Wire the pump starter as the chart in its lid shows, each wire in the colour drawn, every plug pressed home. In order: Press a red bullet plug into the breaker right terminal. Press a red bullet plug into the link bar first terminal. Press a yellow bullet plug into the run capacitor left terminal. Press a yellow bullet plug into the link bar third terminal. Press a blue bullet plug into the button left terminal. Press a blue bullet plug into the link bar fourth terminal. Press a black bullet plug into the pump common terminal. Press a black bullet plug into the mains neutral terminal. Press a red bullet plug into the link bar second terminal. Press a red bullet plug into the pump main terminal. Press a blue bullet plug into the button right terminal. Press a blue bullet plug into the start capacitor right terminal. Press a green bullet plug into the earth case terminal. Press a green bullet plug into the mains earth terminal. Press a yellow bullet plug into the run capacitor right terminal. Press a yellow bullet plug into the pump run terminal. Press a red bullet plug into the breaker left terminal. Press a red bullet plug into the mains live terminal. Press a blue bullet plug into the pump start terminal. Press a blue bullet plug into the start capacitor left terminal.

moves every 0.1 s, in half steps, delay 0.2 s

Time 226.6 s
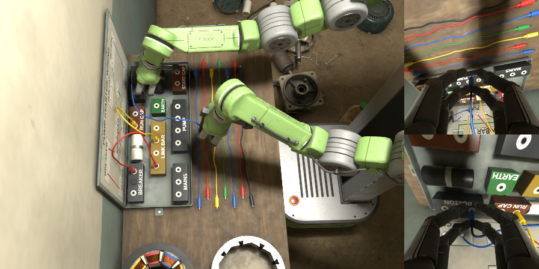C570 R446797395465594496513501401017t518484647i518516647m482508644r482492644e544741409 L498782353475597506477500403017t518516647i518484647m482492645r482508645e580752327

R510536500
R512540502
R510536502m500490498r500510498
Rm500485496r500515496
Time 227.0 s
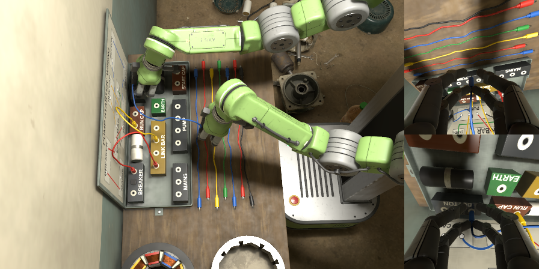C570 R446798395464593496513501401017t518484647i518516647m482508644r482492644e545742409 L498781353475597506477500403017t518516647i518484647m482492645r482508645e580752327

Rm500485497r500515497
Rm500484496r500516496
R510526502t500502500i500498500m500507502r500493502
R508516502501500494500m500508501r500492501
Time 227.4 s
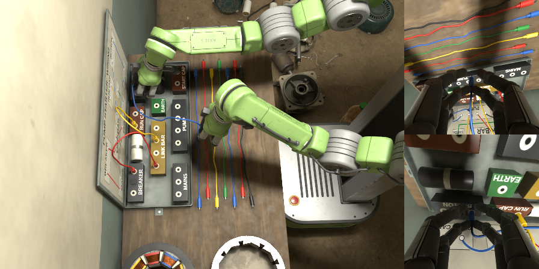C570 R446798395463593496513501401017t518484647i518516647m482508645r482491645e545742409 L498781353475597506477500403017t518516647i518484647m482492645r482508645e580752327

R506502501501500496500m500509501r500491501
R500474500500500502500
R510454500m500501500r500501500 L487496505
R528442502m500498500 L450494516
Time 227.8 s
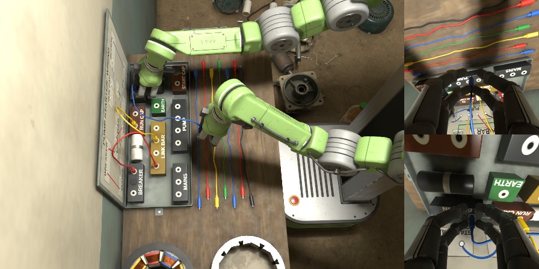C570 R446799395465593496513501401013t518486647i518514647m482516647r482484647e546743409 L497782353475597506477500403017t518516647i518484647m482492645r482508645e580753327

R546436506 L415496523
R570440509500500498500 L399500526
R593452513501498494500 L397508525
R611468517500498492500 L403520525
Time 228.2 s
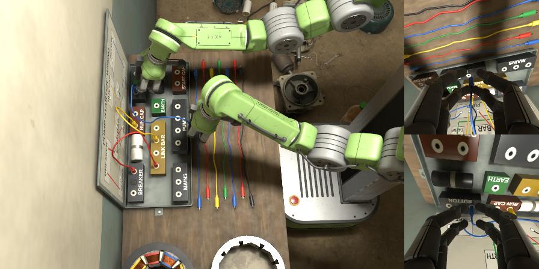C570 R453787396463593496513501401013t518486647i518514647m482515647r482485647e553745410 L485782356476597506477500403017t518516647i518484647m482492645r482508645e567748331

R623484518500500490500 L422532520
R629492519501500488500 L446540513
R627496518503496486500 L468538508
R617500518505490487500 L485528503
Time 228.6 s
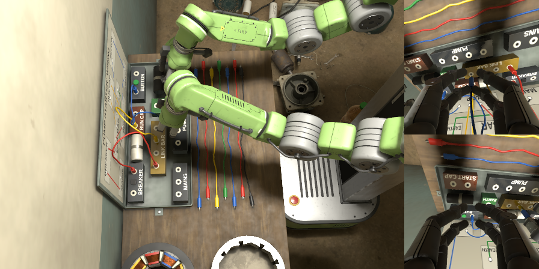C570 R479781400468595496514500401013t518486647i518514647m482515647r482485647e570752412 L465788361476597506477500403017t518516647i518484647m482492645r482508645e553742335

R597504516507480485500 L494514501
R574508518511466486500
R554512517513454486500e529482506 Le498502500
R546514516513448486500
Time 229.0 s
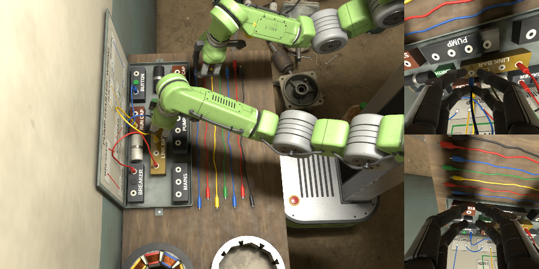C570 R498781403476597496524502403013t518486647i518514647m482515647r482486647e584753415 L463792362475597506477500403017t518516647i518484647m482492645r482508645e551742335

R542514515515446487500
R542514513515446487500
R540512513515446487500
R540512513515446487500
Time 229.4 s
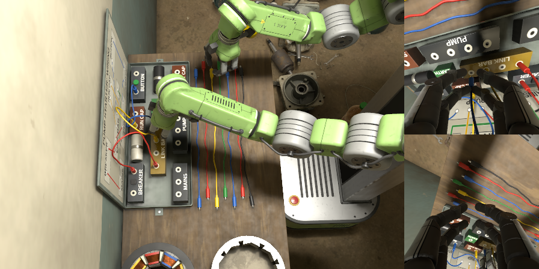C570 R509785407487599499563508422013t518486647i518514647m482515647r482486647e589749416 L463792362475597506477500403017t518516647i518484647m482492645r482508645e552742335

R539514510515446489500
R539514510515446489500
R537512510515444489500
R537512508515446487500
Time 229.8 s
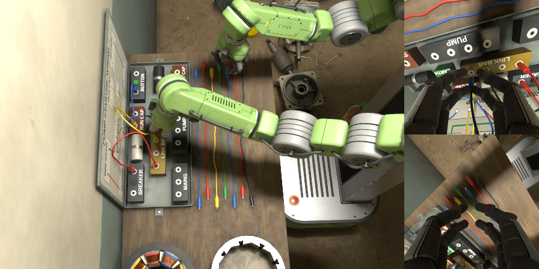C570 R517788410494600506588508454013t518486647i518514647m482515647r482486647e594746416 L463792362475597506477500403017t518516647i518484647m482492645r482508645e552742335

R538514506515446487500
R538512506513446488500
R532510505510456490500
R518506504507476495500
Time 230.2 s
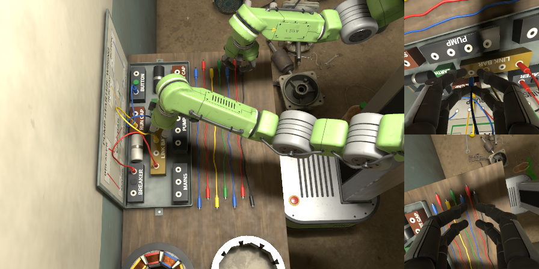C570 R524790412499599514599503487013t518486647i518514647m482515647r482486647e600743416 L463792362475597506477500403017t518516647i518484647m482492645r482508645e552742335

hold
hold
R500498498
hold
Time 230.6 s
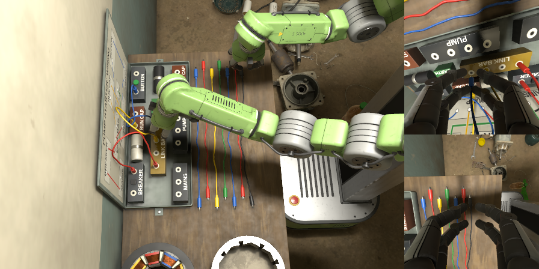C570 R527791412499598518600500503013t518486647i518514647m482515647r482486647e601743417 L463792362475597506477500403017t518516647i518484647m482492645r482508645e552742335

hold
L504502499499500496500
L506506499498500491500
L504506499
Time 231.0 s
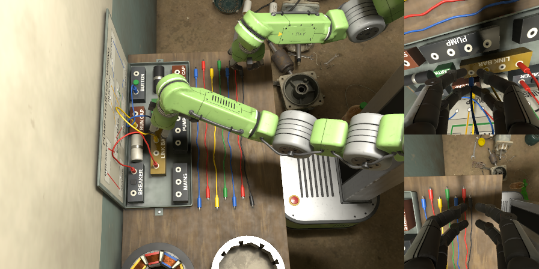C570 R527791412499598518600500503013t518486647i518514647m482515647r482486647e601743417 L463792362475597506477500403017t518516647i518484647m482492645r482508645e551742335

L502504498498500498500
L502504498
L502506498
L502510498
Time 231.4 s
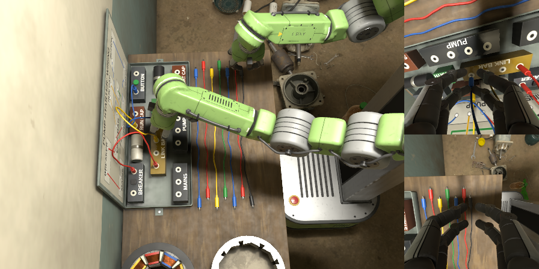C570 R526791412499598518600500503013t518486647i518514647m482515647r482486647e601743417 L463794362479598505477500403017t518516647i518484647m482492645r482508645e550741336

L502510498
L502512498
L504516499
L504514499500500498500
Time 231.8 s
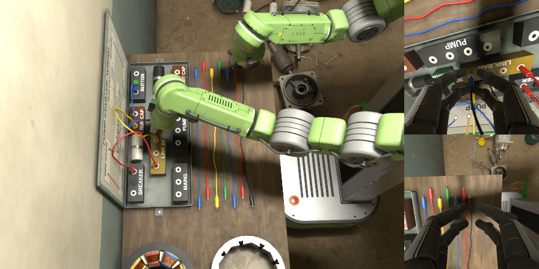C570 R527791412499598518600500503013t518486647i518514647m482515647r482486647e601743417 L463795362479598505477500403017t518516647i518484647m482492645r482508645e550741336

L504512499m500510496r500491496
Lm500515493r500487494
Lm500519490r500482491
Lm500522488r500478488
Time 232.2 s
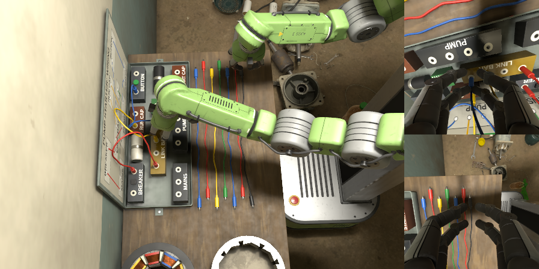C570 R527791412499598518600500503013t518486647i518514647m482515647r482486647e601743417 L463796362478598505477500403017t518516647i518484647m482492645r482508645e550742336

L504516499m500522487
L505524497r500478487
L507532497
L509538496
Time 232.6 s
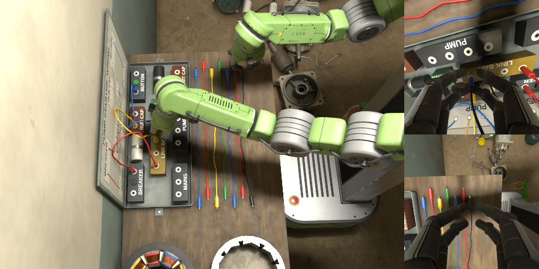C570 R527791412499598518600500503013t518486647i518514647m482515647r482486647e601743417 L463796362478597505477500403017t518516647i518484647m482492645r482508645e550742336

L507534497
Lm500510498r500490498
L507532497m500515497r500485497
Lm500515498r500486498
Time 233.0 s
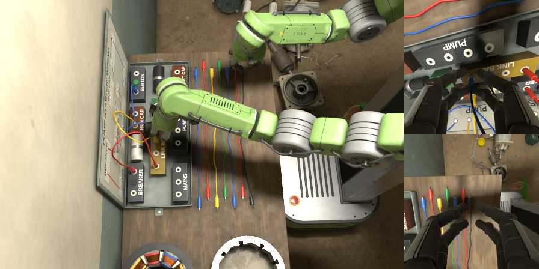C570 R527791412499598518600500503013t518486647i518514647m482515647r482486647e601743417 L463798362477597506477500403017t518516647i518484647m482492644r482508644e550742336

Lr500485498
L505532497t500498500i500502500m500493502r500507502
L505522497499500494500m500491501r500508501
L502508498499500496500m500491501r500509501
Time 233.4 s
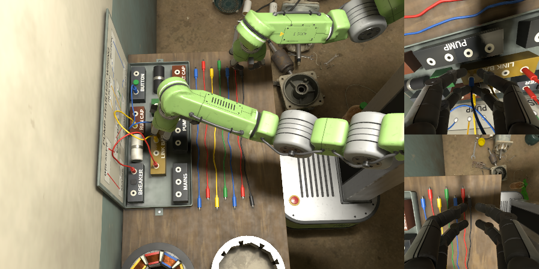C570 R527791412499598518600500503013t518486647i518514647m482515647r482486647e601743417 L464797362476597506477500403016t518516647i518484647m482492646r482508646e551743336

L500482498500500500500m500493501r500507501
L509460498500500502500m500499500
L526444493m500502500
L543436491r500501500
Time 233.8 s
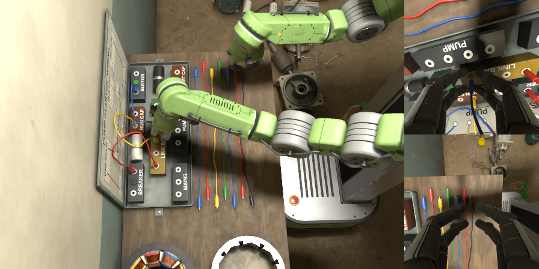C570 R526791412500598518600500503013t518486647i518514647m482515647r482486647e601743417 L464796362477597505477500403013t518514647i518486647m482483647r482517647e552743335

L566436485r500497500
L588446480500502500500
L608466472500502500500r500497500
L615484467500504500500m500501500
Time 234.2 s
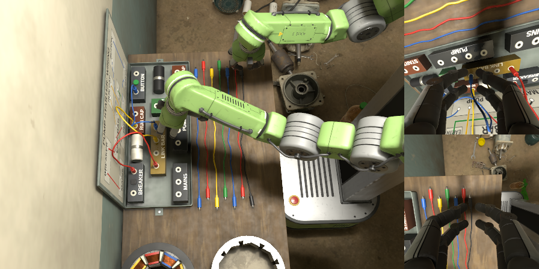C570 R527791412499598518600500503013t518486647i518514647m482515647r482486647e601743417 L476783359476597505476500403013t518514647i518486647m482485647r482516647e561747333

L610498462496512497500
R502502498504500501500 L597504457493522494500
R500516498524500501500 L577510453490536490500
R500530498545500501500 L560514449486548487500
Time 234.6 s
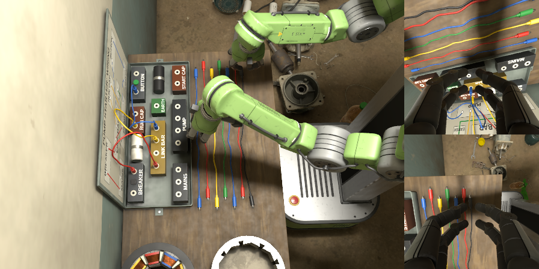C570 R527791412499598519600500503013t518486647i518514647m482515647r482486647e601743417 L499781351476597506468498405013t518514647i518486647m482486647r482515647e580753327

R498536498555500501500 L550518445484554487500
R498536498555500501500 L550518445482556486500
R498536498555500501500 L550516447482554486500
R500534498551498502500 L550514449482554486500
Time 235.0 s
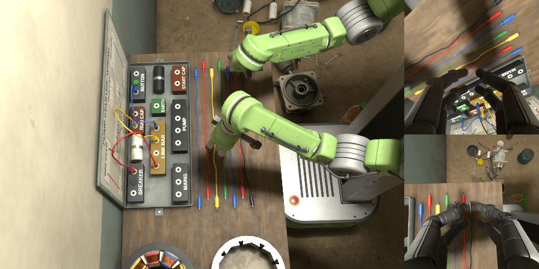C570 R526797413499588548600499503013t518486647i518514647m482515647r482486647e596744414 L509784342485599503440494420013t518514647i518486647m482486647r482515647e588751322

R502518498530498502500 L547514451484556487500
R502506500 L547514451484556487500
R502500500500500500500 L549516453482556486500
L546516455482554488500
